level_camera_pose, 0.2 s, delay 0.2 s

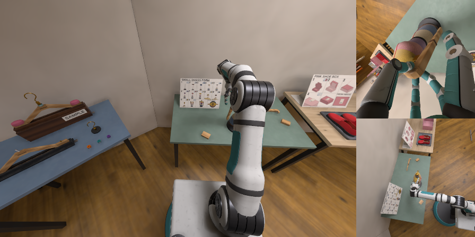R 424 531 681, 60 80 -1, 2 -1 100, 21, tips 0 -18 147, 89 -29 145, 10 15 146, -11 15 146, -89 -29 145. Base. Camera 897, 0 76 65, 100 0 0
R606633420560580499502499600021t500500500i500500500m500500500r500500500l500500500 B500500500

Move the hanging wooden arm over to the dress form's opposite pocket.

R604626417560580497506500600005t500515492m497490496r503488495l500500501
